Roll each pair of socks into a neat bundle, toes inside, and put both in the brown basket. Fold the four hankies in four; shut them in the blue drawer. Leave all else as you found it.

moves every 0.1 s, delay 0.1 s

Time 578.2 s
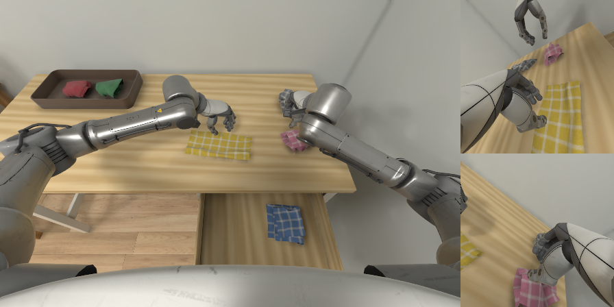C556 R554624371499599514499486599036t514525634i525577635m507577635r489577631e621604285 L494638368504600502409505459033t515474634i524425636m507424636r489424632e394589313 E500556

R521492498 L523502494499515501500
R521492498501500500500 L524504494499515502500
R521493499502501500500 L525506494500516502500
R520494499 L526507494500516502500
R518495499501500500500 L523506495499514501500
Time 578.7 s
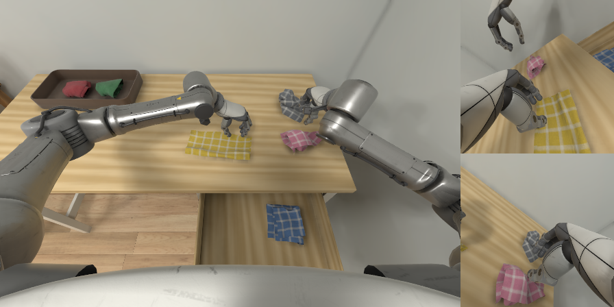C556 R565620371500599517500483599036t514525634i525577635m507577635r489577631e629599279 L507641365501600500401501488033t515474634i524425636m507424636r489424632e406586321 E500556

R513496499 L518504495500510501500
R507497499 L511502496500506501500
R502497499 L503501498500503500500
hold
R499499499
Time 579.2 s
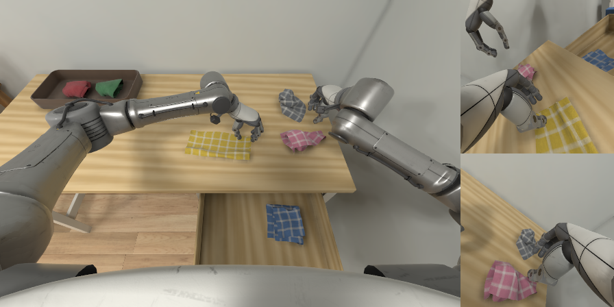C556 R570619371500599517500483599036t514525634i525577635m507577635r489577631e631598276 L514643364500600500400500502033t515474634i524425636m507424636r489424632e412585324 E500556

hold
hold
hold
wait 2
L499503499
L500507498500501500500
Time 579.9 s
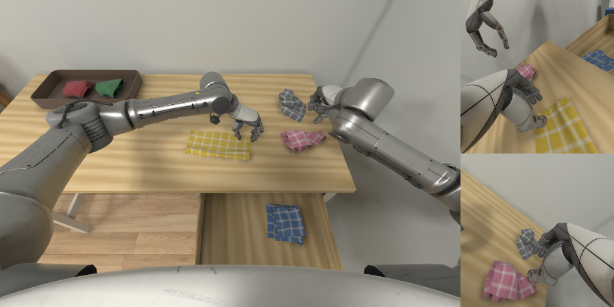C556 R571619371500599517500483599036t514525634i525577635m507577635r489577631e631598276 L514643364500600500400500502033t515474634i524425636m507424636r489424632e413585324 E500556

L501511498500503500500
L502515499500504500500
L502517499500503500500
L502516498501503501500
L501512498501503501500
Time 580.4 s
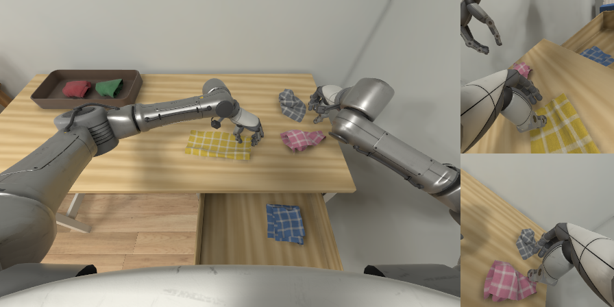C556 R571619371500599517500483599036t514525634i525577635m507577635r489577631e631598276 L515651364500600500400500507033t515474634i524425636m507424636r489424632e416589323 E500556

L501508498500502500500
hold
L499500499
hold
hold
hold
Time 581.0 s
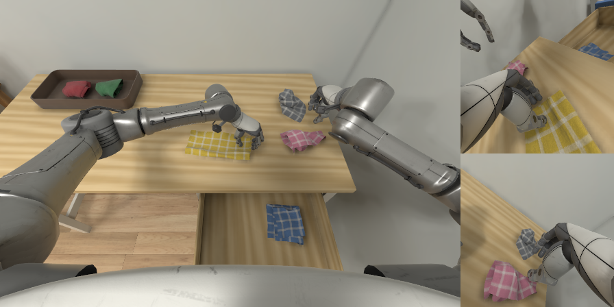C556 R570619371500599517500483599036t514525634i525577635m507577635r489577631e631598276 L515654363499600500400499510033t515474634i524425636m507424636r489424632e417590323 E500556

L499501499
L499502499
L499502499
L499501499
L499501499
hold
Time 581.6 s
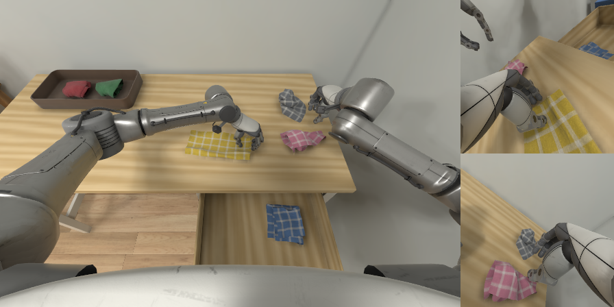C556 R570619371500599517500483599036t514525634i525577635m507577635r489577631e631598276 L515655364499600500400499510033t515474634i524425636m507424636r489424632e418590323 E500556

L499501499
L499502499
hold
Li501499500
hold
Lm500499500
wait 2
Lt500497500i500503500m500503500r500504500
L497502498t501496500i500505500m500505500r500506500
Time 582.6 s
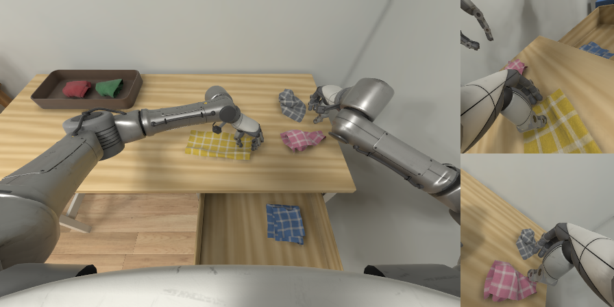C556 R570619371500599517500483599036t514525634i525577635m507577635r489577631e631598276 L515656364500600500400500510033t515474634i525425635m507425635r489424632e418591323 E500556

L496502498t501496500
L495502499t501496500i500506500m500505500r500506500
L495502499i500506500m500505500r500506500
L495502499t501497500i500506500m500505500r500506500
L495503499t501497500i499507499m500505500r500506500
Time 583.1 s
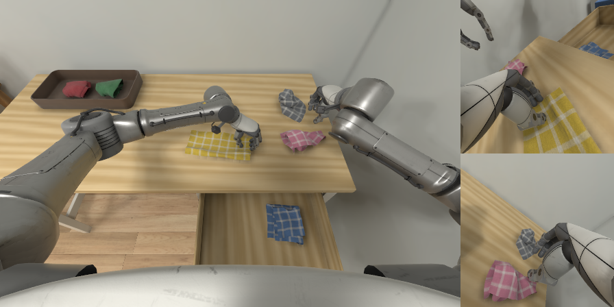C556 R570619371500599517500483599036t514525634i525577635m507577635r489577631e631598277 L514656364500600500400500510021t515469634i525429636m507432635r489434632e417591323 E500556

L495503499t501497500i499508499m500505500r500506500
L495503500t501497500m500505500r500506500
L495502500t501496501i500506500m500505500r500506500
L495503499i500506500m500505500r500506500
L496503499t501496500i500506500m500505500r500506500
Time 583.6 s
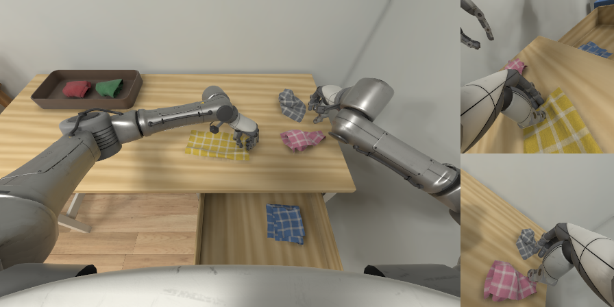C556 R570619371500599517500483599036t514525634i525577635m507577635r489577631e631598277 L513656364500600500400500510009t516464634i525437636m507440635r489443632e416591322 E500556

L496503499t501494500i500507500m500505500r500505499
Lt501494500i500508499m500506500
Lt501494500i500509498m500506500
Lt501494499
Lt501491497i498506498m500503498
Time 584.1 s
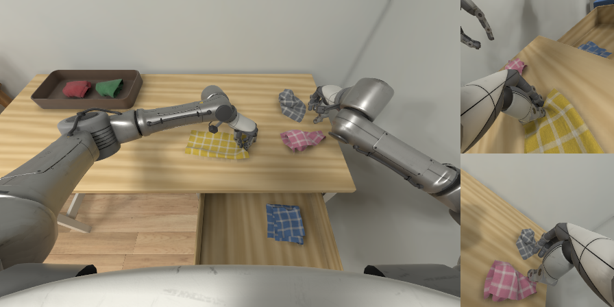C556 R570619371500599517500483599036t514525634i525577635m507577635r489577631e631598277 L513655364500600500400500510000t517460636i526445636m507446637r489449631e415590322 E500556

Lt502485495i497508497m499505497
Lt502480493i497511496m499506496
Lt502481494
Lt502481494
Lt502481493
Lt502481493
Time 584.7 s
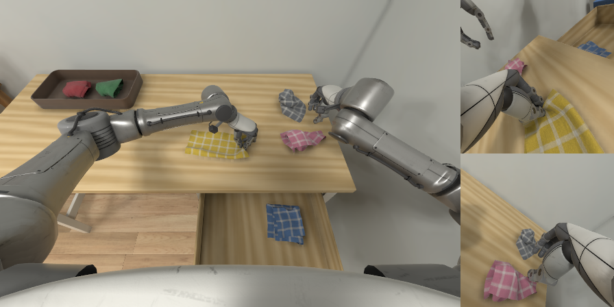C556 R570619371500599517500483599036t514525634i525577635m507577635r489577631e631598277 L512656364499600500400499510000t517459635i527446636m506445636r489449631e415590322 E500556

Lt502481493
L498499499t502481493
L495498499500500499500t502481493
L493496499500500498500t502481494
L491492499500501497500t502481494
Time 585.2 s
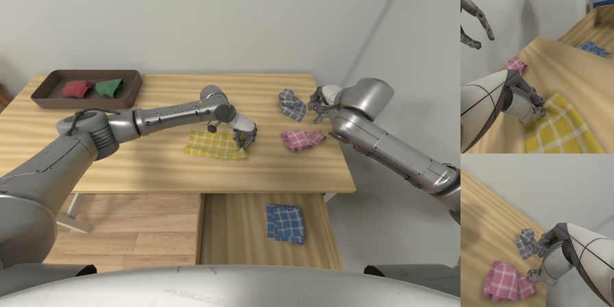C556 R570619371500599517500483599036t514525634i525577635m507577635r489577631e631598276 L511655364500600500400500510000t517459635i527446636m506446636r489449631e413590322 E500556

L490489499500501497500t502481493
L490488500500500497500t502481493m500507497
L490488501500500497500t502481493
R499499499 L491488500499500496500t502481494
L491489500499500497500t502481494
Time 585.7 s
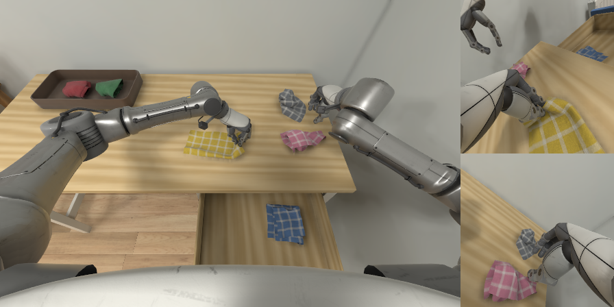C556 R571619371500599517500483599036t514525634i525577635m507577635r489577631e631598276 L506649365507600500401507510000t517459635i527446636m507446636r489449631e407589320 E500556

L493492499500500498500t502481494
L495495499t502481493i496510496
Lt502481493
Lt502481494m499508497
Lt502481494
Lt502481494
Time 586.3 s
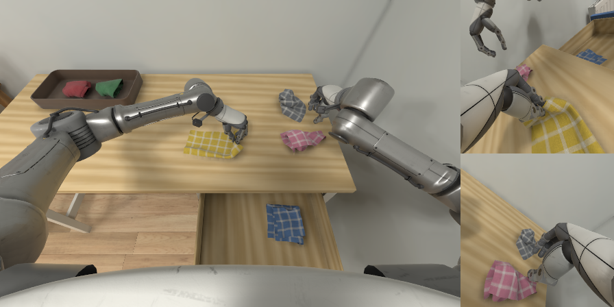C556 R571619371500599517500483599036t514525634i525577635m507577635r489577631e631598276 L505647365508600499401508510000t517459635i526446636m507446637r489449631e405588320 E500556

Lt502481493
Lt502481493
Lt502481493
Lt502481493
Lt502480493
L499498499500500499500t502480493
L497495500500500498500t502480493
L493491500499500497500t502480493
L490488500499500496500t502480493
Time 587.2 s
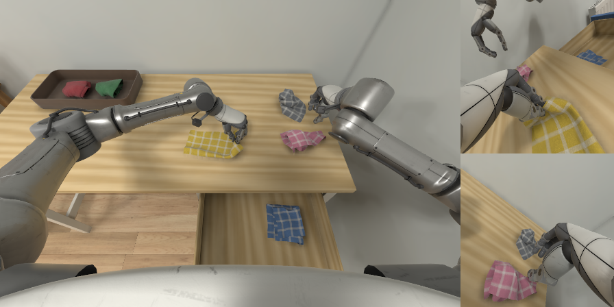C556 R570619371500599517500483599036t514525634i525577635m507577635r489577631e631598276 L504646365510599499401510510000t517459635i526446636m508446637r489449631e403588319 E500556

L488486500500500495500t502480493
L485485501500500495500t502480493
L484487501499501495500t502480493
L483489502499500494500t502480493
L483491502499500493500t502480493
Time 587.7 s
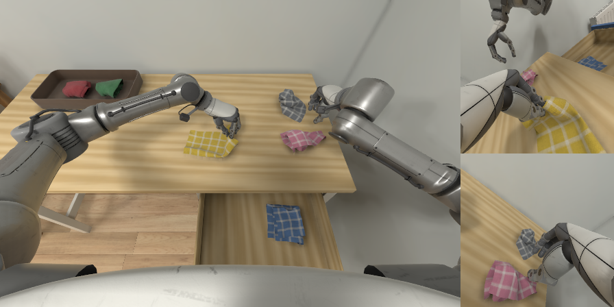C556 R571619371500599517500483599036t514525634i525577635m507577635r489577631e632598276 L497639366519598498402519511000t517459635i526446636m508446637r489449631e396587316 E500556

L481493501499500493500t502480493
L480495501499500493500t502480493
L479496501499500493500t502480493
L480498501499500493500t502480493
L480498502499500493500t502480493
